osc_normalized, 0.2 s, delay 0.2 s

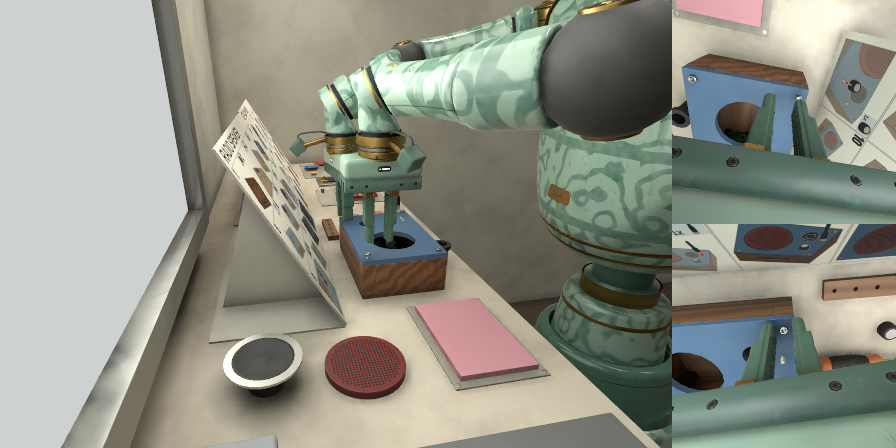R 517 -95 883, -1 1 -100, 27 -96 -1, 18. L 475 81 909, 0 0 -100, 100 10 0, 18. Base. Camera 556 629 1145, -3 -93 -37, -100 4 -3

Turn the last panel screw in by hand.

[0.000, 0.000, 0.000, 0.017, -0.003, 0.659, 0.67, 0.008, 0.000, -0.010, 0.000, 0.000, 0.000, 0.67, 0.000, 0.000, 0.000]
